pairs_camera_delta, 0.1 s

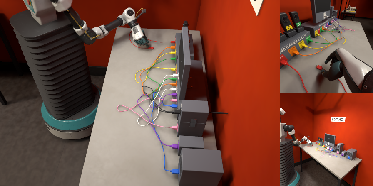R 50 -335 1731, 56 56 62, 2 73 -68, 12, tips 15 27 124, 16 67 125, 6 43 73, -10 40 66, -21 39 59. Base. Camera 1089, 0 -68 -73

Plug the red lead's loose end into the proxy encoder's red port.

position x=+15 y=+14 z=+15 rotation rx=+0.0 ry=+4.0 rz=+3.8 grip=+2 thumb thumb_x=+0 thumb_y=-2 thumb_z=+0 index index_x=-1 index_y=+2 index_z=+0 middle middle_x=+0 middle_y=+0 middle_z=+1 ring ring_x=+0 ring_y=+0 ring_z=+1 little little_x=+0 little_y=+1 little_z=+0 | base forward=+0 left=+0 turn_left=+0.0
